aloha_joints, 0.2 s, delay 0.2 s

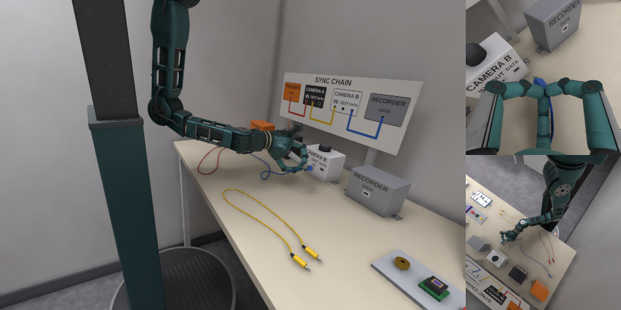R joints 49 -17 100 92 -37 50, 401 -241 76, 63 -51 -59, -77 -28 -58, 6, tips 0 -9 134, 10 6 136, -11 6 137. Torso joints 740. Base. Camera -155 -647 377, 51 77 -38, 85 -53 4
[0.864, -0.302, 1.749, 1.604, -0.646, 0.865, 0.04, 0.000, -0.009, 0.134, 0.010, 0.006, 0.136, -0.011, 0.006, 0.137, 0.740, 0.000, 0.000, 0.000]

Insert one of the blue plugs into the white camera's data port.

[0.808, -0.361, 1.728, 1.689, -0.649, 0.305, 0.00, 0.000, -0.008, 0.133, 0.004, 0.002, 0.131, -0.003, 0.002, 0.132, 0.740, 0.000, 0.000, 0.000]
